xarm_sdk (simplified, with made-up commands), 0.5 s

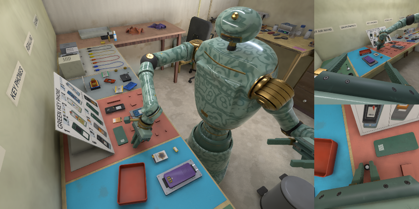R 609 18 21, 47 -1 -88, -3 -100 0, 17. L 218 403 209, 86 -51 -7, -49 -77 -40, 110. Base. Camera 719 467 675, -35 -66 -66, -89 46 0
right.set_servo_cartesian([609.4, 17.9, 20.9, -180.0, -27.9, -1.7])
right.set_gripper_position(132)
left.set_servo_cartesian([218.5, 402.8, 208.7, -99.8, -66.0, -111.9])
left.set_gripper_position(850)
base.move(0.0, 0.0, 0.0)

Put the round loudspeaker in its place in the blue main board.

right.set_servo_cartesian([578.1, -53.5, 52.2, -179.9, -27.9, -1.8])
right.set_gripper_position(119)
left.set_servo_cartesian([218.2, 402.7, 208.9, -100.1, -66.0, -111.6])
